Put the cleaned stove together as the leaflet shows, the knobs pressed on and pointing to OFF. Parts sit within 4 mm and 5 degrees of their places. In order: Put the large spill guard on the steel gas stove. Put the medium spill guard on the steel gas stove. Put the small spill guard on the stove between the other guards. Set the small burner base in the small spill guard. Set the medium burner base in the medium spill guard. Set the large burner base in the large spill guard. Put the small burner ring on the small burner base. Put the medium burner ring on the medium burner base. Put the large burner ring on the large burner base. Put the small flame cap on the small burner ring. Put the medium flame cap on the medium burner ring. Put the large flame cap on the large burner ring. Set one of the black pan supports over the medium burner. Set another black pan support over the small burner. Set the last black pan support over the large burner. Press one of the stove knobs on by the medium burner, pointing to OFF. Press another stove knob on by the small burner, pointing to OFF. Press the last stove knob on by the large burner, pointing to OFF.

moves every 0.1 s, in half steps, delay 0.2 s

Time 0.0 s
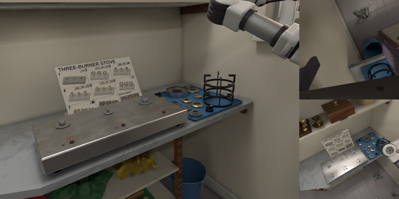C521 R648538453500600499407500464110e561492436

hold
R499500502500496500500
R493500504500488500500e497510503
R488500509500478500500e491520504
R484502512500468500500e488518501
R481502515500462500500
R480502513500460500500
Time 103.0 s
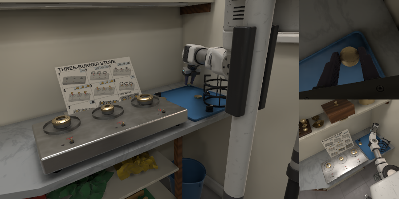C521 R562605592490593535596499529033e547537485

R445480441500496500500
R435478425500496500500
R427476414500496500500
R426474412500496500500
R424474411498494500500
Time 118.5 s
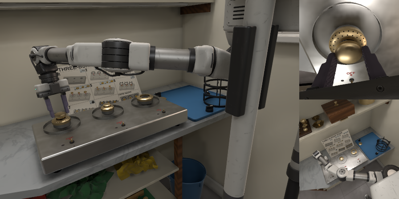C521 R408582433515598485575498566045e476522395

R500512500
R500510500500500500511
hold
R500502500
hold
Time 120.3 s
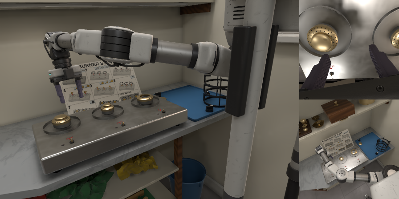C521 R421570446514598488569499573070e478513390

R586514589503482503500
R584516587503482503500
R584516587503482503500
R583516585505482503500
R586516587503482503500
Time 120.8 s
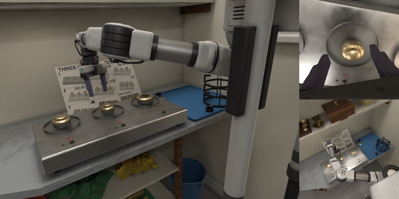C521 R445573469512599493554500584070e478511394

R585516585503482503500
R586516587503482503500
R583516585503482503500
R583516585503482503500
R583516585503482503500
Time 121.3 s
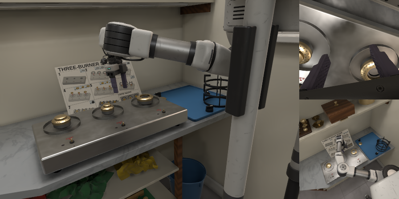C521 R466577491510599496541500591070e479511406

R583516585501482506500
R585516585501482506500
R583516585501482506500
R583518585503482503500
R583524585503482503500
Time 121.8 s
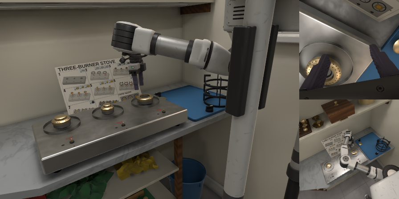C521 R487581512506600498526500597070e483511425

R581532584501482504500
R578542578501482506500
R567560567501484504500
R553574553501488504500
R530572532500494502500
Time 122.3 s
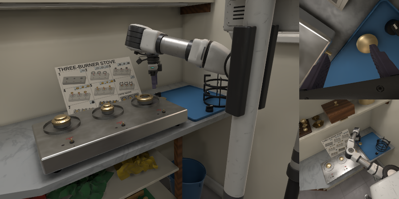C521 R505588530503600499512501599070e491514443

R514556515
R502530501
R500512500
hold
hold
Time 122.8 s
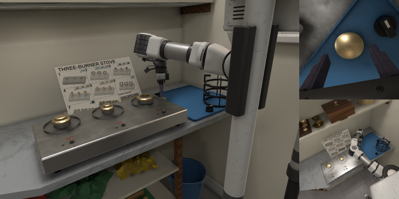C521 R513603537501600499506501600070e496522452

hold
R498516500
R498532500
R498542500
R500536500
R500522500
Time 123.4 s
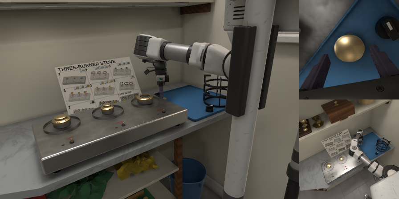C521 R513607538501600499506501600070e496525453

hold
hold
R500500500500500500460
R500500500500500500460
R500500500500500500460
R500500500500500500460
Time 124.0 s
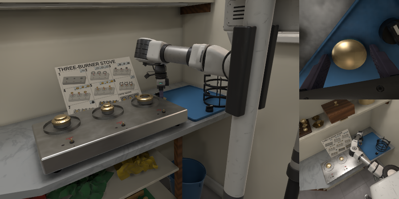C521 R513610538501600499506501600070e496526453

R500500500500500500490
R500500500500500500490
R500498500500500500490
R500490500
R500480500
R500472500
R500474500
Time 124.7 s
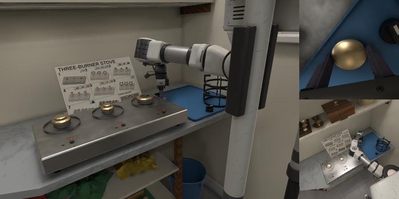C521 R513610538501600499506501600057e496525453

R500484500
hold
hold
R500476498e496494493
R496452491500504500500
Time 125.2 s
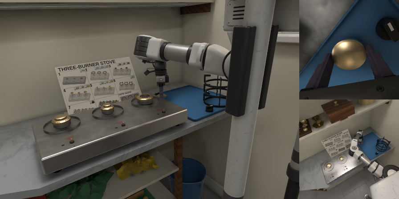C521 R513606538501600499506501600057e496524452

R488426474500514500500
R479416454500524500500
R473422436500532498500
R469438429500538498500
R468456423498540499500
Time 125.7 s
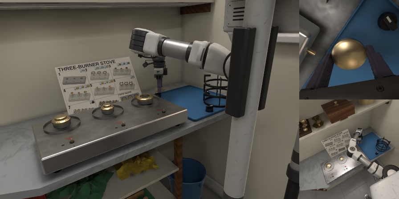C521 R510591531501600500517500598057e492517446

R468464423498540500500
R468470423500540500500
R466474424500540500500
R466474424498540499500
R468476423498540499500
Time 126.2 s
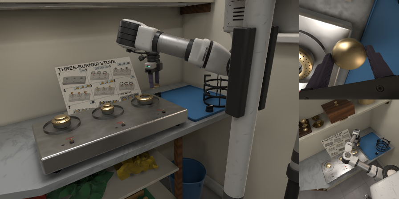C521 R501580511501600500553499585057e483509423

R468476425500540498500
R468480425500540500500
R469494427500538500500
R472512433498536500500
R481530453498524499500
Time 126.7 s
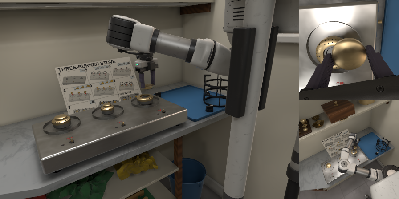C521 R493575492501600500579499562057e480507404

R491538478498512500500
R497528495
hold
hold
hold
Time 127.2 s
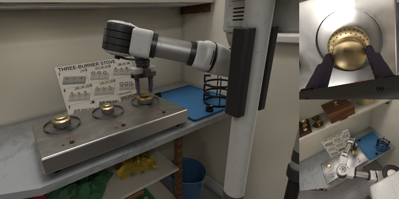C521 R490582486501600499585499552057e479510398

R500502502502500500500
R500506502
R500508500502500500500
R500510500
R500510500
R500510500
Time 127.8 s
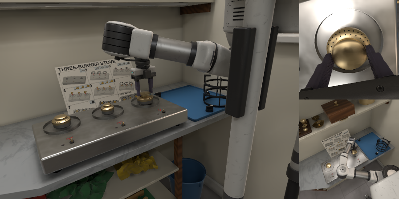C521 R490583486502600500585499552057e478511398

R500508500500500500511
hold
hold
hold
hold
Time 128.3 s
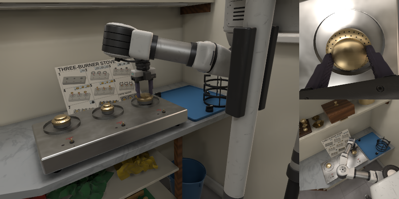C521 R490585486501600500585499552068e478512398

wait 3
R505480503
R516460507500496500460
R543452519500488500460
R573460530500480500460e508478541
R594470542500476500500
